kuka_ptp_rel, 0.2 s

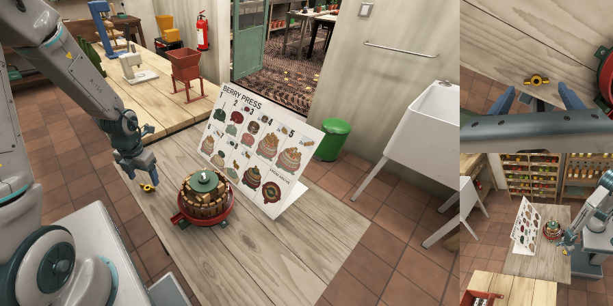R joints -53 22 -9 136 9 22 5, 300 243 65, 0 0 -100, 52 -85 0, 80. Torso joints 552. Base. Camera 222 -280 582, 49 56 -67, 76 -65 0

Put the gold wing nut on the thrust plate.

PTP_REL {A1 -0.16, A2 0.05, A3 -0.15, A4 -0.05, A5 -0.23, A6 0.07, A7 0.17}
